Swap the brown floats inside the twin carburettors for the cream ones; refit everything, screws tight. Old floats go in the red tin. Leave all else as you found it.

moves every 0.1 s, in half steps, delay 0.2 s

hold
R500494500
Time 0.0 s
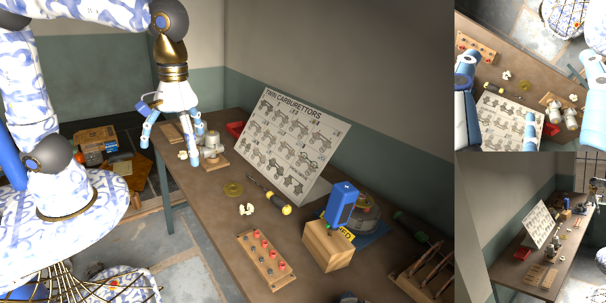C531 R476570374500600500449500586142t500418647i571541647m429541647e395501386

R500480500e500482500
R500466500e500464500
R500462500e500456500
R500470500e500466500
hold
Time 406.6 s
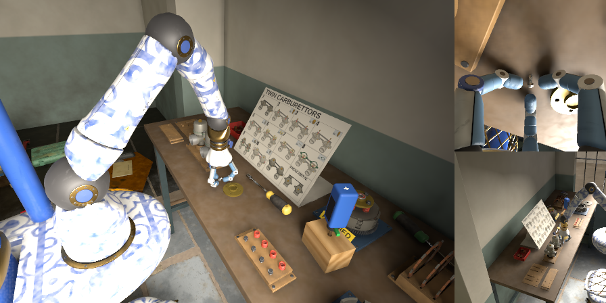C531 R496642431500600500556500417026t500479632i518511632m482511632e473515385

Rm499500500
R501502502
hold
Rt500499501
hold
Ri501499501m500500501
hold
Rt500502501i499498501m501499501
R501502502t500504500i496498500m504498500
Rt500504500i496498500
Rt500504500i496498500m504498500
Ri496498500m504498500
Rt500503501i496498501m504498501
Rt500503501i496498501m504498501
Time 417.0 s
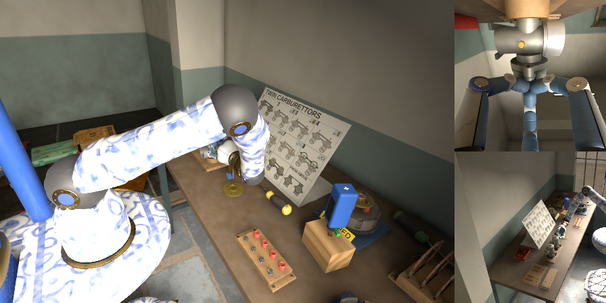C531 R493613455453506588424447463002t500490632i507504632m492504632e505541358

R501500502i498499498
hold
R500502500i497499498m505497496
R500504500
hold
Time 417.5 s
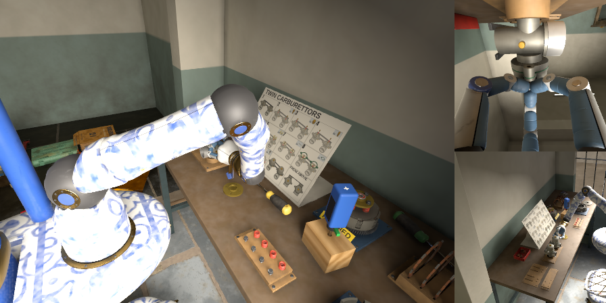C531 R493613455453506588424447463002t500490632i507504632m492505632e505542358

R500500500
hold
hold
hold
R502500499
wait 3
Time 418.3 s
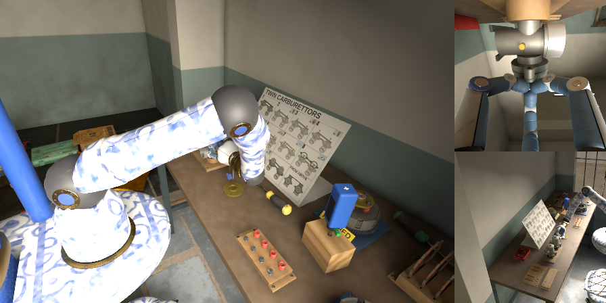C531 R493614455453506588424447463002t500490632i507504632m492505631e505542358

Rt500501499i499499499m502498498
Rt500501500i499500500m501500500
Rt500499500i501501500m499501500
Rt500498500i502501500m499501500
Rt500497500i502501500m498501500
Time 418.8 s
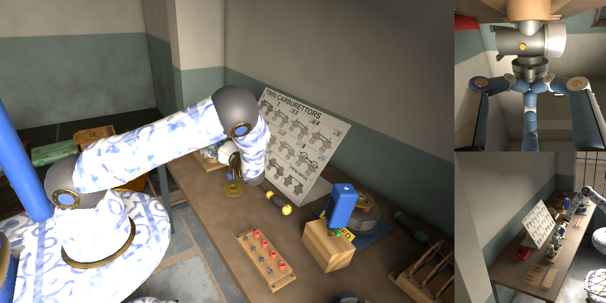C531 R493614455453506588424447463004t500490632i508504632m492505632e505542358

Rt500497500i503501500m498501500
Rt500493500i505503500m495503500
hold
Rt500497501i504502501
Rt500500501m498501501
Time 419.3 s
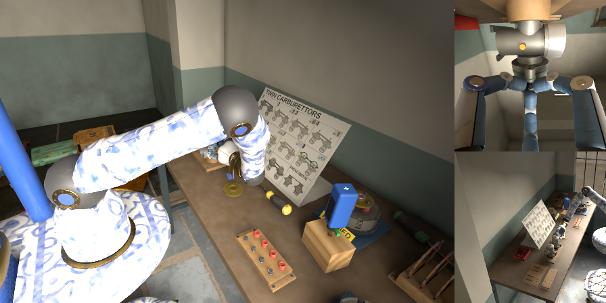C531 R493614455453506588424447463015t500483632i513507632m487508632e505542358

Ri501501501
hold
hold
hold
hold
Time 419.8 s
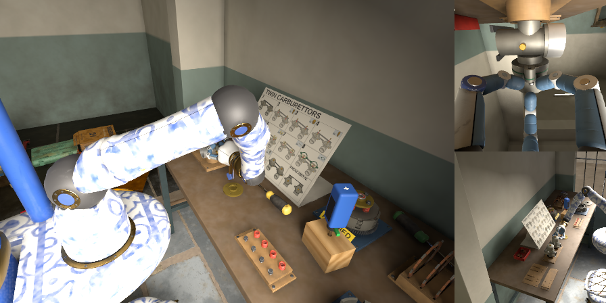C531 R493614455453506588424447463018t500482633i515508633m486509633e505542358

hold
hold
hold
R504500493
R508498483
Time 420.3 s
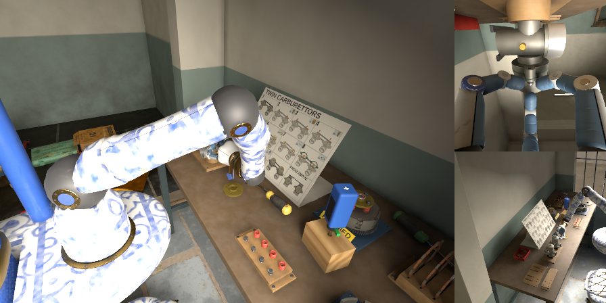C531 R493614455453506588424447463018t500482633i515508633m486509633e505542358

R511494478
R510490476
R516482469
R520476461
R519476464
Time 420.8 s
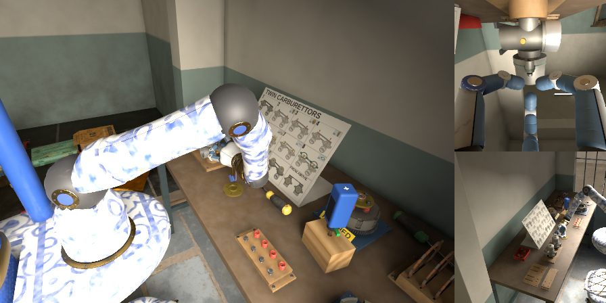C531 R496611449453506588424447463018t500482633i515508633m486509633e504539354

R513482473
R506490486
hold
hold
hold
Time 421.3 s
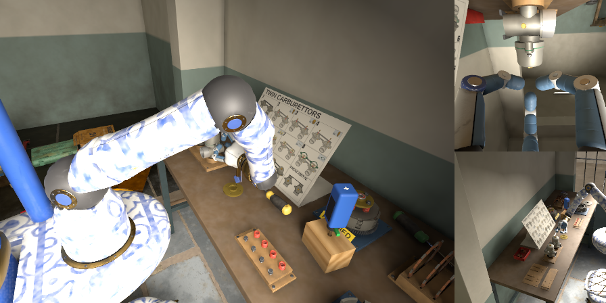C531 R499608443453506588424447463018t500482633i515508633m486509633e502536351

R500500500t500498502i503502502m497501502
Rt500484511i514508511m485508511
Rt500463516i535520516m465520516
Rt500445511i548527511m452528511
Rt500454503i542524503m458524503
Rt500472497m475514497
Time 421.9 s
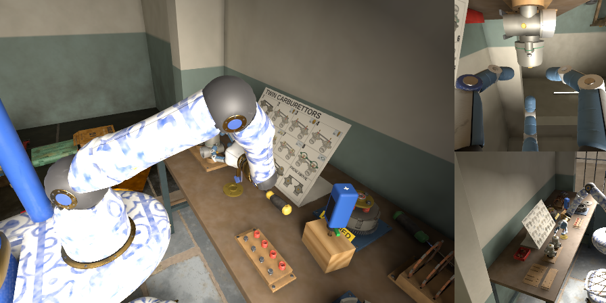C531 R499608443453506588424447463091t500446649i546527649m454527649e502536351

Ri510506497
hold
hold
R501498498501500496500t500511500i496498500m505498500
R502496493504500491500t500514500i491495500m510495500
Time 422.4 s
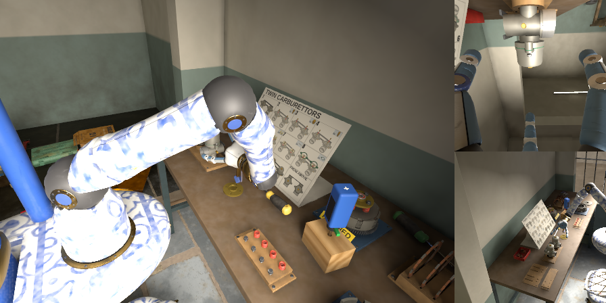C531 R499608443453506588424447463142t500418646i571541647m429541647e502536351

R502492485508498483500t500512500i490494500m510494500
R502488479510498476500t500507500i491495500m509494500
R505484472514498467500t500505500i490495500m509494500
R507480465518496460500t500504500i490494500m510495500e488482466
R507478457521494450500t500505500i491494500m510495500
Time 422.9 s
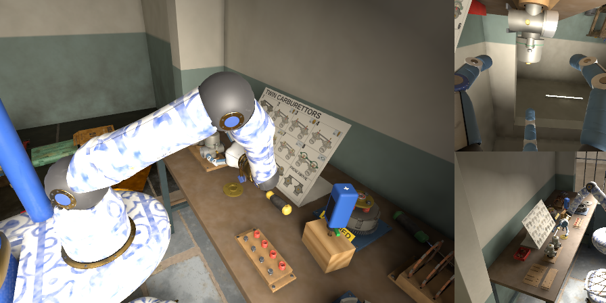C531 R500605439454508588416465459115t500435647i557533647m443532647e500533347

R510476447525494441500t500506500i491494500m510495500
R511474437528492430500t500507500i491495500m509495500
R513474428530490423500t500508500i496498500m504498500
R515474419531488419500t500508500i496498500m503498500
R517472410532486414500t500504500i499500500m500499500
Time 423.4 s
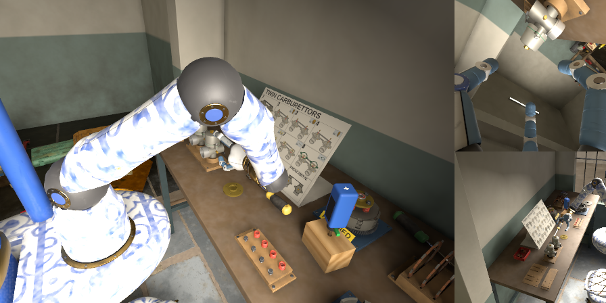C531 R503599423455515588417528452089t500444647i544525647m456525647e494525336

R520474401532484412500t500505500i487493498m513492498e457474441
R524476394530482413500t500501500i499499500m501499500e457480441
R529476388528482413500t500505499i495497499m505497499e458484445
R532478383526480414500t500502500i505503501m495503501e460490447
R536482378524476414500i503502500m497502500e467498447
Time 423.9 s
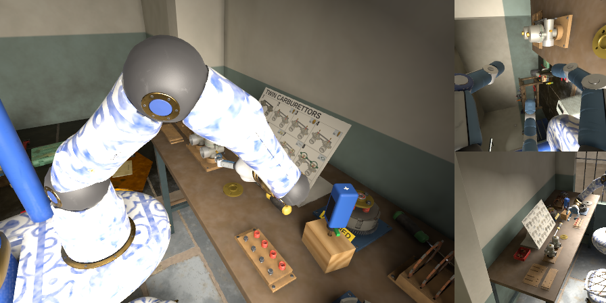C531 R510592396459526587476589462076t500451647i538522646m462522646e482517320

R542486374522474415500e471508448
R544488376520472416500e477516448
R549492378518472416500
R554496381516470417500
R555500385514468417500
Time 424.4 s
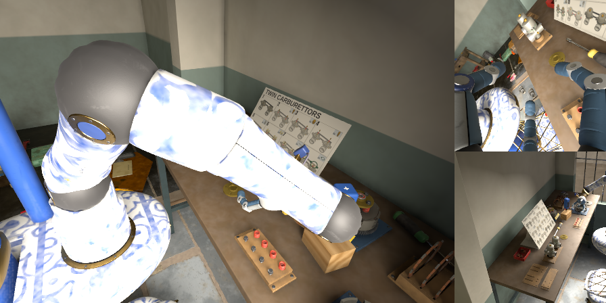C531 R521589362466540585556581485079t500452647i541524646m459524647e474519306

R557504393512464418500
R560508402509464421500
R563512412507462421500
R561512421505460422500
R560514433502458425500
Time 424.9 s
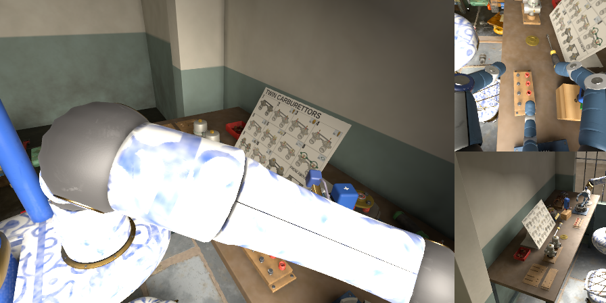C531 R537590333475554580597518518079t500452647i541524646m459524646e476531296

R559518444500458425500
R556520455496454426500
R552520465495454429500
R549520476492454436500e518532499
R545520483492454440500e518524503
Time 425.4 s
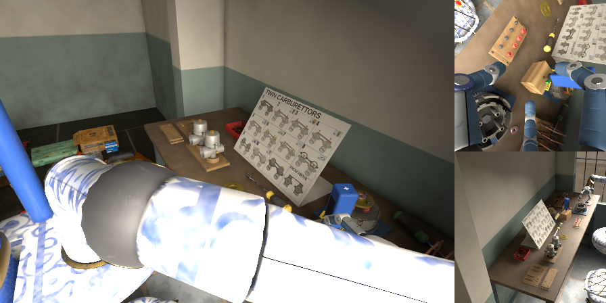C531 R553595318486569571571457555079t500452647i541524646m459524646e483543293

R541520491489458447500e514514504
R534520497490464455500e510508506
R530518502492468463500
R524516504491472469500
R520514505491478475500
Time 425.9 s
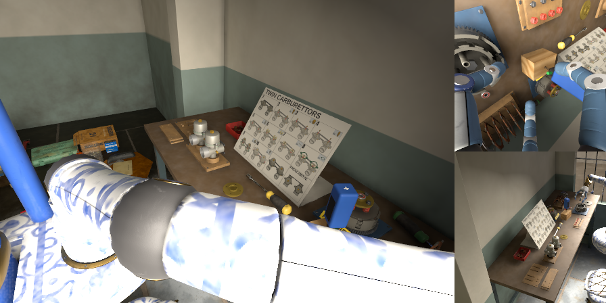C531 R563601315495578562520440577079t500452647i541524646m459524646e487547295

R514512506493484481500
R513510509497490488500
R508506506498494494500
R505504505
R503502503499498498500
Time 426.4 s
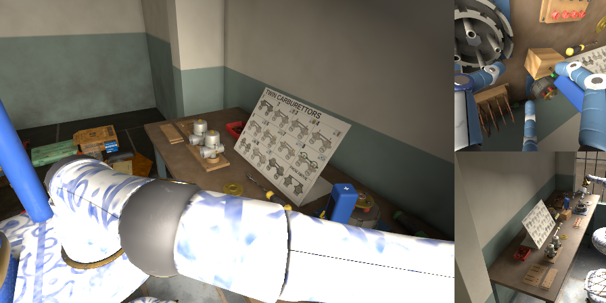C531 R567604317499582558500442582079t500452647i541524646m459524646e488548296

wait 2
R500500500
hold
B501501500
B506508500
B514519500
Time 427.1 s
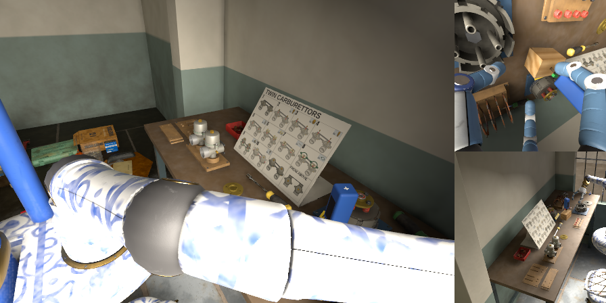C531 R568605317499582557498443582079t500452647i541524646m459524646e488548296

B520528500
B520528500
B514519500
hold
hold
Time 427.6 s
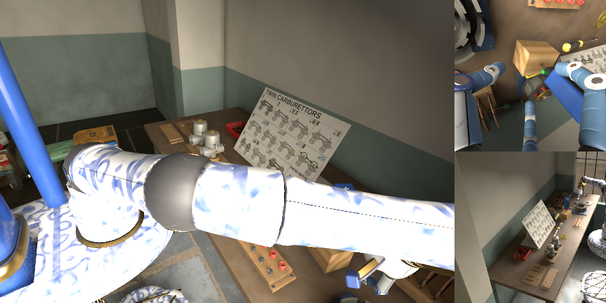C531 R569605332499582557498443582079t500452647i541524646m459524646e490548311

hold
hold
hold
hold
R500504515t500502500i498499500m502499500
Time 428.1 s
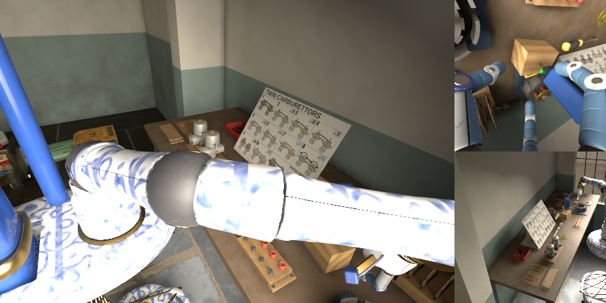C531 R569605332499582557498443582079t500452647i541524646m459524646e490548311

R500508531t500505500i496497500m504498500
R500512546t500505500
R499514554t500505500i496498500m504497500
R499514556500502500500t500504499i496498499m504497499
R499514554t500512498i485492497m515492497
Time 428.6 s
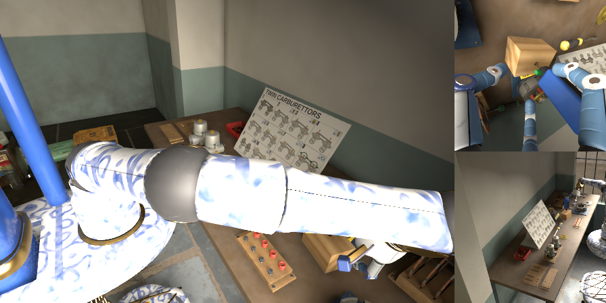C531 R569607341499582557498443582070t500457647i538521647m462522647e489546311

R499512542t500503500i497499500m503499500
R499508527t500498501i502501501m498502501
R500502515
hold
hold
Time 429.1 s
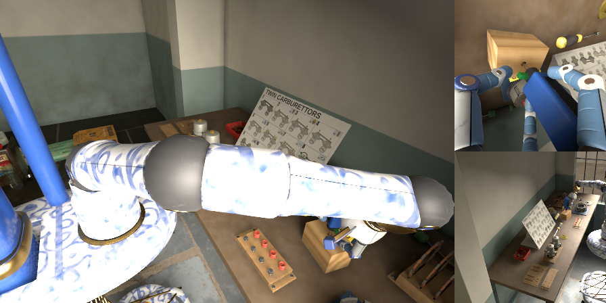C531 R569610351499582557499443582062t500461647i534519646m466520646e489544313

Rm499500500
Rt500503500i498499500m502498500
Rt500509500i493496500m507495500
Rt500513500i490494500m510494500
Rt500513500i490494500m510494500
Rt500513500i490494500m510494500
Rt500506497i492496497m508496497
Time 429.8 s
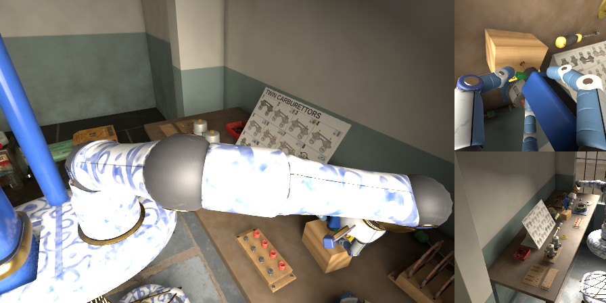C531 R569610351500582558499442582047t500471647i528516647m472516647e489544313

Rt500518491i475486487m525486487
Rt500527483i462479473m538479473
Rt500525484i459479470m541479470
Rt500519488i460481472m540481472
hold
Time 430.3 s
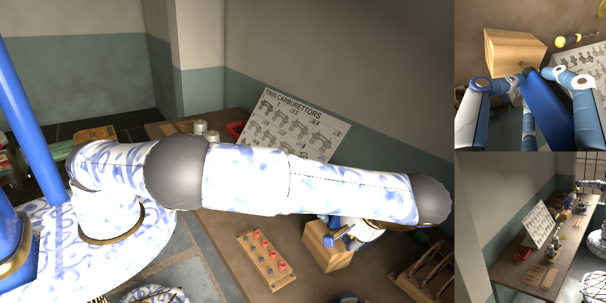C531 R569610351499582558499442582031t500485641i526511645m474511645e489544313

hold
Rt500509495i477489489m523490489
Rt500501500i499500500m501500500
Rt500499500i501500500m499500500
Rt500498500i501500500m499500500
Rt500498500i500500499m499500500
Rt500497500i501500499m499500499
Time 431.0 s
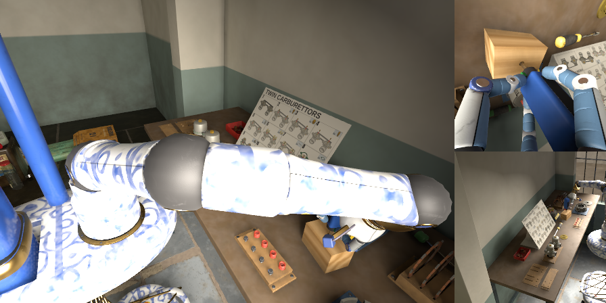C531 R569610351500582558499442582035t500485642i528513646m472513646e489544313

Rt500486503i506505500m493505500
Rt500482504i509508500m493507500
R500500500t500484504i506506501m495506501
Rt500490502i501502501m499503501
hold
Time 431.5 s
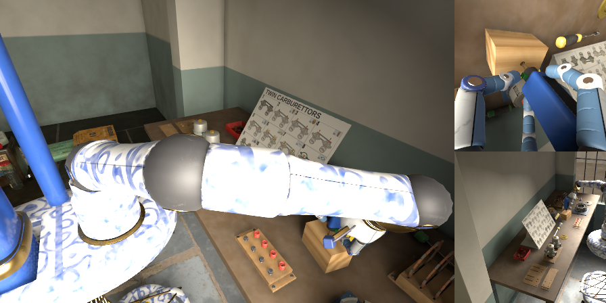C531 R569610351500582557499443582056t500469645i535518646m467517646e489544312

Ri498500500
R500496500496500499500
R501488502487500499500t500499501
R499482504475500501500
R499482511465500499500t500499500
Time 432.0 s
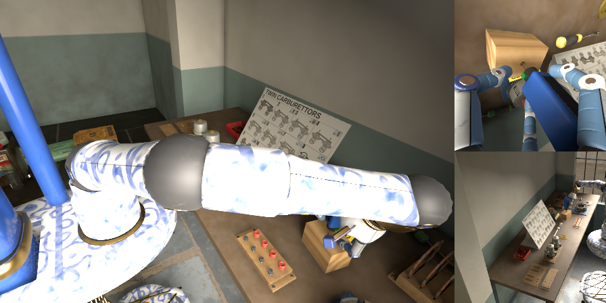C531 R569609351500583555499445583061t500462646i534519647m466519647e489542314

R500484515456500500500
R500488515452500501500
R500492515454500500500
R500494515458500499500
R501494512466500499500
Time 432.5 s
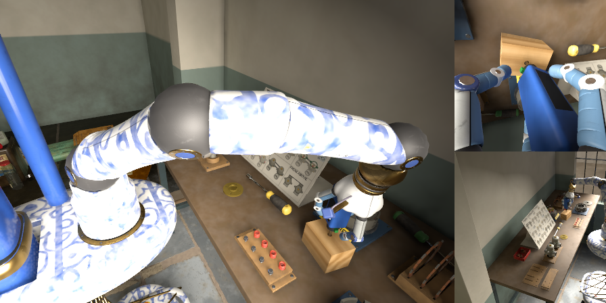C531 R569606353499597522499478597062t500461647i534520647m466519647e490528329

R500496508479500500500
R501496504487500499500
hold
hold
hold
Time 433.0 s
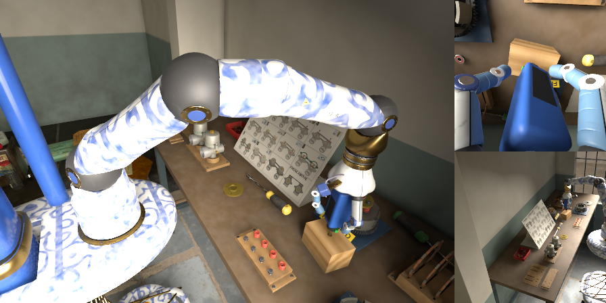C531 R569605354500600500499500600062t500461646i534520647m466519647e491525337

Rt500505500i495497500m505497500
Rt500511500i490494500m510494500
Rt500512500i490494500m511494500
Rt500503499i496497498m505497498
Rt500509495i484491492m516491492
Rt500519490i471484483m529484482
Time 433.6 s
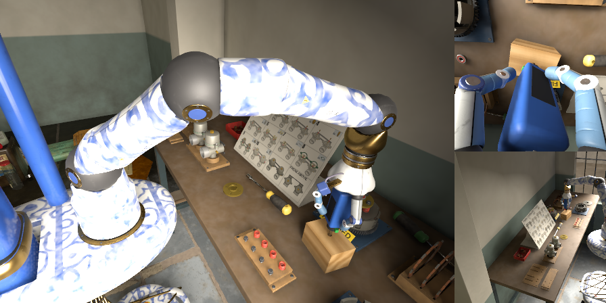C531 R569605354500600500499500600045t500472647i528516647m473515647e491525337

Rt500526487i463480476m537480475
Rt500525487i462480475m538481474
Ri462481475
R498496501
R498492501m538482474
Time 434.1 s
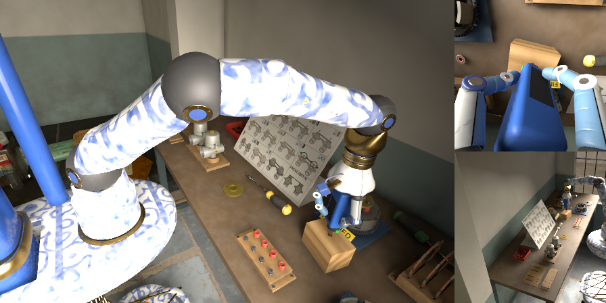C531 R569605354500600500499500600038t500476643i526513645m475511645e491525337

R500486500
R500472500
R498454501
R498432501500502500500e490488503
R498418501
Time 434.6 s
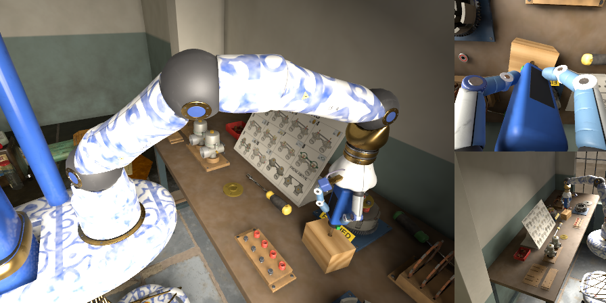C531 R569600354500600500499500600038t500476643i526513645m475511645e490523338

R491420511
R478430531
R459446555
R442466576t500523488i462482475m538483475
R430480592500502500500
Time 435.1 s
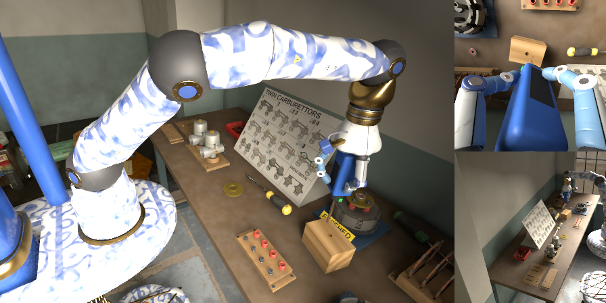C531 R564581361500600500500500600038t500476643i526513645m475512645e485516341

R425484598
R427484597e459466530
R427484595e462472529
R427484595
R427482597501502502500i461482475m539484474
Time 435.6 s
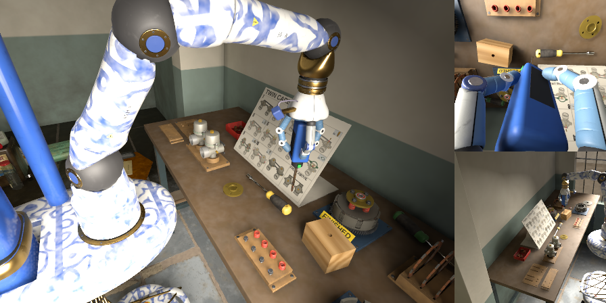C531 R544576386501600499501501600038t500476643i526513645m475512645e472505350

R428482599
R427484597
R427484597
R427482597
R429482597502502499500e492494529
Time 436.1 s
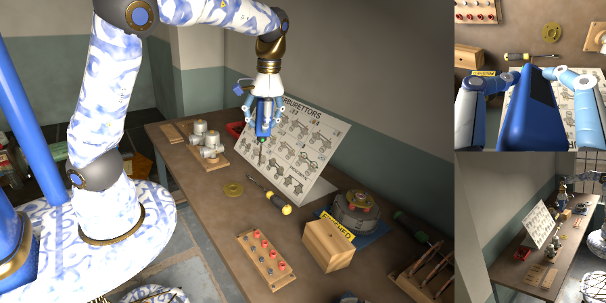C531 R524572413500600499502501600038t500476643i526513645m475512645e463499360

R429484595
R429484595
R427482597
R432486592i460483474
R440492581502502501500
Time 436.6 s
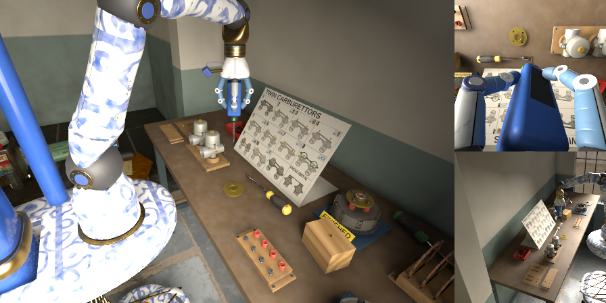C531 R504568439501600499503501600038t500476643i526513645m475512645e462499370

R455508560
R471530539
R485540521
R494538510
R499526502
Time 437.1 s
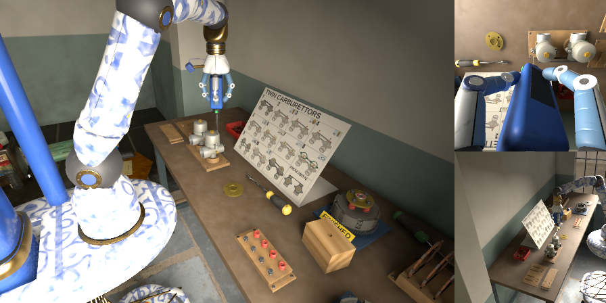C531 R493573454500600500503500600038t500477643i526514645m475512645e466502378

hold
hold
hold
Rt500521489m540484474
R500500500
R501506496
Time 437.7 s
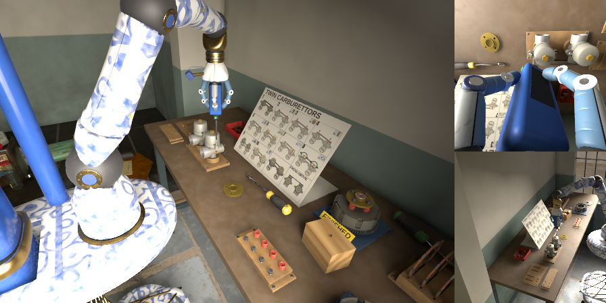C531 R493577455500600500503500600038t500477643i526514645m475512645e466502379

R502512491
R502514491e507502494
R501516496
R500516500
R498516501
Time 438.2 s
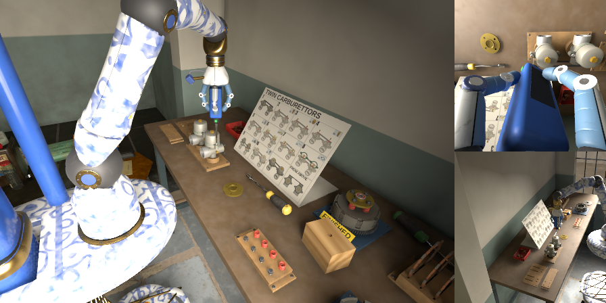C531 R494580453500600500504500600038t500477643i526514645m475512645e467503378

R500518500
R502518499t500522488i463480475m537480475
hold
hold
hold
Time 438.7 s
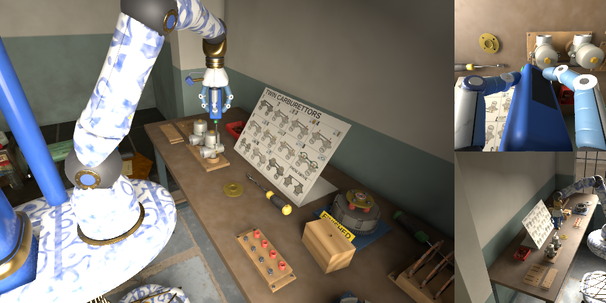C531 R493581453500600501503499600037t500477643i526513644m475512644e467502378

R502518499
hold
hold
hold
hold
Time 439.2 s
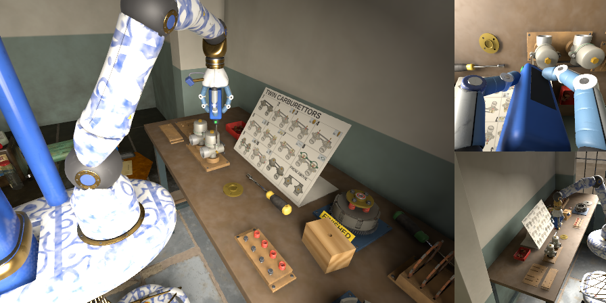C531 R493581453500600501503499600037t500477643i526513644m475512644e467502378

hold
hold
R502518499
hold
hold
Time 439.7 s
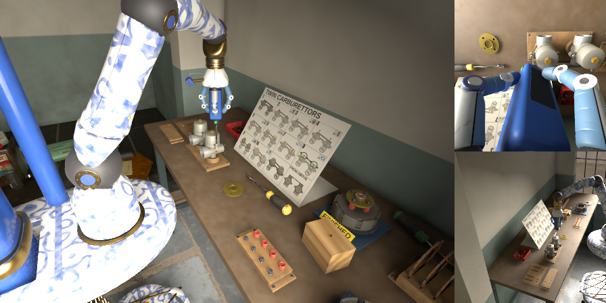C531 R493581453500600501503499600037t500477643i526513644m475512644e467503378

hold
hold
hold
hold
hold
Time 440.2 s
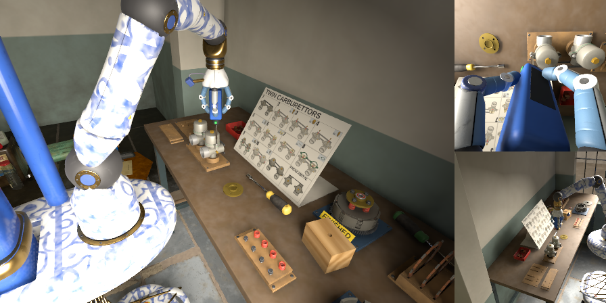C531 R493581453500600501503499600037t500477643i526512644m475512644e467503378

hold
Ri456487476m529475478
Ri456488476m528474478
hold
hold
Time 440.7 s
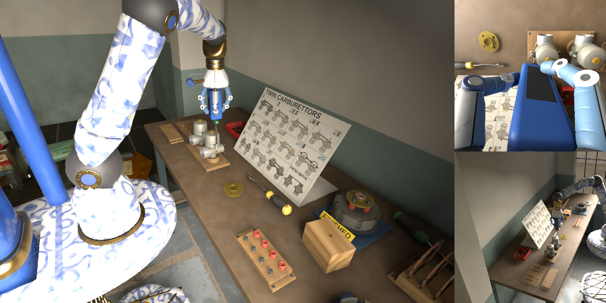C531 R494582454501600501502499600038t500478642i533506644m483519643e467503378

R498508499499496502500
R499502498499488502500
R499498498499486502500
R499494498499484502500m529477477
R502492499499484502500
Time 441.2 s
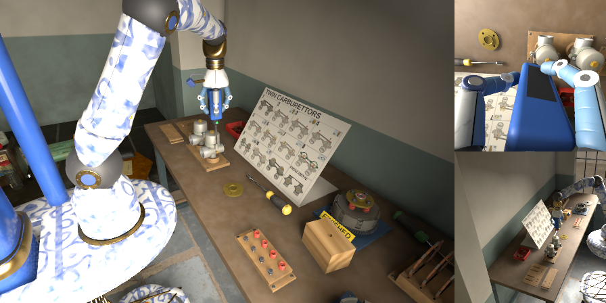C531 R494581453501600500493500600038t500477642i532507644m482516644e468503377

R502490499499486502500i458485476m532479477
R500478500500488500500
R498468499500490500500i459484476m532481477
R498456499500498500500
R497446505500506500500i459483475m532481476
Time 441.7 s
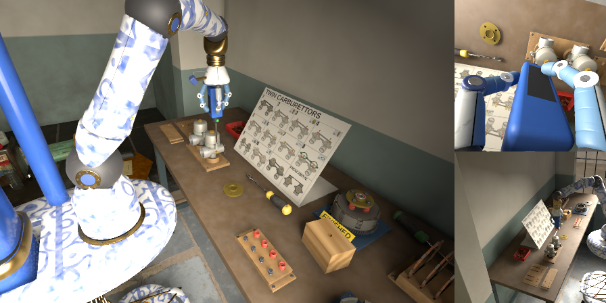C531 R494577453500600500480500598038t500477643i532508645m481516644e468503377

R484450525500514500500
R472462547500518500500
R464480564500516500500
R462498567500516500500i459483476m532481477
R473522551502516499500
